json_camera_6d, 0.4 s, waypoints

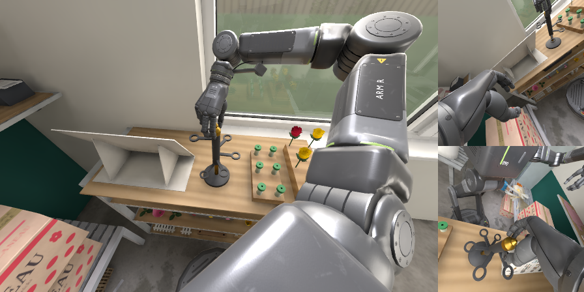R -10 -53 471, 0 68 73, -47 65 -60, 37, tips 15 20 124, 24 72 125, 6 73 125, -10 40 65, -22 39 59. L -430 122 141, 0 69 73, -17 72 -68, 46, tips 15 -16 124, 24 -77 126, 6 -77 125, -10 -40 66, -22 -39 60. Base. Head -35 47. Camera 588, 0 -69 -73
{"right": {"position": [-0.010, -0.053, 0.471], "rotation": [0.885, 0.339, -0.320, -0.466, 0.648, -0.603], "gripper": 0.037, "thumb": [0.015, 0.020, 0.124], "index": [0.024, 0.072, 0.125], "middle": [0.006, 0.073, 0.125], "ring": [-0.010, 0.040, 0.065], "little": [-0.022, 0.039, 0.059]}, "left": {"position": [-0.430, 0.122, 0.141], "rotation": [0.986, 0.121, -0.115, -0.167, 0.717, -0.677], "gripper": 0.046, "thumb": [0.015, -0.016, 0.124], "index": [0.024, -0.077, 0.126], "middle": [0.006, -0.077, 0.125], "ring": [-0.010, -0.040, 0.066], "little": [-0.022, -0.039, 0.060]}, "base": [0.000, 0.000, 0.000], "head": [-0.617, 0.812]}

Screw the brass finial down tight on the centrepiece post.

{"right": {"position": [-0.012, -0.053, 0.471], "rotation": [0.986, -0.120, 0.112, 0.164, 0.715, -0.680], "gripper": 0.027, "thumb": [0.015, 0.025, 0.124], "index": [0.024, 0.068, 0.125], "middle": [0.006, 0.068, 0.125], "ring": [-0.010, 0.041, 0.065], "little": [-0.021, 0.039, 0.059]}, "left": {"position": [-0.431, 0.122, 0.142], "rotation": [0.986, 0.122, -0.115, -0.167, 0.717, -0.676], "gripper": 0.046, "thumb": [0.015, -0.016, 0.125], "index": [0.024, -0.077, 0.126], "middle": [0.006, -0.078, 0.126], "ring": [-0.010, -0.040, 0.066], "little": [-0.021, -0.039, 0.060]}, "base": [0.000, 0.000, 0.001], "head": [-0.616, 0.812]}
